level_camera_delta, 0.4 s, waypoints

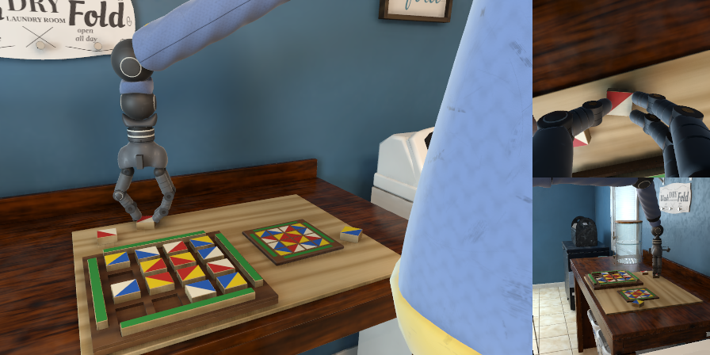R -289 364 899, -1 100 0, 99 1 14, 27, tips 0 -25 177, 15 25 178, -15 24 178. Base. Camera 1310, 0 29 96, 100 -1 0

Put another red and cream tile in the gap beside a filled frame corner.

R500501500499501500490t500508499i500497499m500497499 B500501500
